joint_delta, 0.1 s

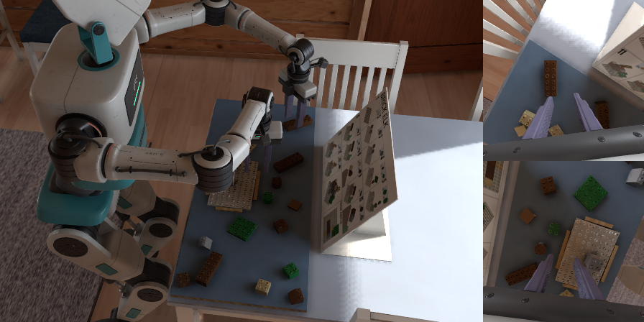R joints 90 9 -98 83 -88 82 -19, 460 12 87, 0 0 -100, -100 -6 0, 45. L joints 90 32 -98 68 -87 82 -109, 578 231 85, 0 0 -100, 58 -82 0, 45. Torso joints 302. Base. Camera 438 -1028 1224, -1 68 -73, 100 3 1

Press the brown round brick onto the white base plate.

R484469500379500496356500 B500500500
